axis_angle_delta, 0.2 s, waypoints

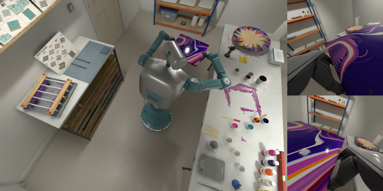R 574 -178 261, -1 42 -91, 100 -1 -1, 53, tips 11 0 124, 13 93 125, 6 43 71. L 577 178 262, -1 -42 -91, -100 0 1, 52, tips 13 0 125, 12 -90 125, 6 -43 71. Base. Camera -627 -252 1430, 36 27 -89, 55 -83 -3

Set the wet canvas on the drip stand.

right position: -0.2 0.5 0.2; rotation: 0.03 -0.64 0.77 0.5; gripper: 3.8; thumb: 0.4 0.2 0.1; index: 0.3 -0.2 0.1; middle: 0.0 0.0 0.0
left position: -0.1 -0.3 0.1; rotation: -0.01 -0.20 -0.98 0.9; gripper: 5.1; thumb: 0.2 0.0 0.0; index: 0.3 0.2 0.1; middle: 0.0 0.0 0.0
base: -1.8 1.4 6.4
